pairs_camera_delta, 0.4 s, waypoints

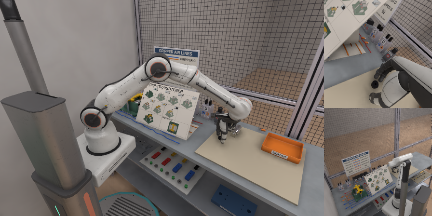R 355 168 980, 1 89 45, 14 -45 88, 49, tips 21 30 177, 34 101 179, 9 99 178, -14 57 94, -30 55 84. Base. Camera 640, -2 -89 -45

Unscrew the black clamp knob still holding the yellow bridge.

position x=-36 y=-54 z=-36 rotation rx=+0.0 ry=+0.6 rz=+0.1 grip=-5 thumb thumb_x=+0 thumb_y=+4 thumb_z=-1 index index_x=-1 index_y=-2 index_z=+0 middle middle_x=+0 middle_y=-1 middle_z=+0 ring ring_x=+0 ring_y=+0 ring_z=+0 little little_x=+0 little_y=+0 little_z=+0 | base forward=+0 left=+0 turn_left=+0.0
